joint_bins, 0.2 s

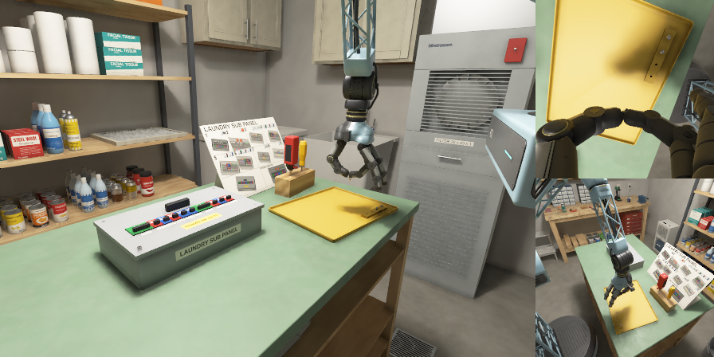R joints 6 46 -35 124 60 30 95, 488 -305 138, 1 1 -100, -100 7 -1, 0, tips 0 -14 158, 30 100 173, 0 8 160, -30 100 173. Torso joints 705. Camera 252 626 424, 47 -82 -31, -86 -50 1

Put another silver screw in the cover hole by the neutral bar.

116 130 134 117 117 131 125 0 128 128 128 128 128 128 128 128 128 128 128 128 128
